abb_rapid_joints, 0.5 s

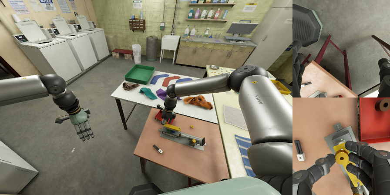R joints 98 35 -126 97 -58 3 -161, 525 -228 1004, -1 0 -100, 67 -75 0, 19, tips 0 -18 144, 23 15 146, 0 19 147, -23 15 146. L joints 112 50 -119 111 -73 8 -17, 497 284 1132, 1 -1 -100, 97 26 1, 126, tips 0 76 145, 23 -74 147, 0 -74 147, -23 -74 147. Torso joints 925. Base. Camera 139 -13 1656, 72 -12 -69, -16 -99 0
T_ROB_R: MoveAbsJ [98.3,35.0,-126.5,97.1,-57.9,3.1,-161.0], vmax, fine, tool0;
T_ROB_R: g_MoveTo 19.3;
T_ROB_R: Set_thumb [0.0,-18.2,144.3];
T_ROB_R: Set_index [23.0,15.1,145.7];
T_ROB_R: Set_middle [0.0,18.8,146.7];
T_ROB_R: Set_ring [-23.0,15.2,145.8];
T_ROB_L: MoveAbsJ [111.8,50.4,-119.0,110.8,-73.5,8.2,-16.9], vmax, fine, tool0;
T_ROB_L: g_MoveTo 126.1;
T_ROB_L: Set_thumb [0.0,75.7,144.9];
T_ROB_L: Set_index [23.0,-74.1,146.5];
T_ROB_L: Set_middle [0.0,-74.1,146.5];
T_ROB_L: Set_ring [-23.0,-74.1,146.5];
Set_torso [924.7];
Set_base [0.0,0.0,0.0];

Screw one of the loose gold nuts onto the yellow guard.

T_ROB_R: MoveAbsJ [98.3,35.2,-126.5,97.2,-57.9,3.1,-161.0], vmax, fine, tool0;
T_ROB_R: g_MoveTo 4.3;
T_ROB_R: Set_thumb [0.0,-13.5,142.8];
T_ROB_R: Set_index [23.0,15.3,145.5];
T_ROB_R: Set_middle [0.0,12.5,144.9];
T_ROB_R: Set_ring [-23.0,15.3,145.6];
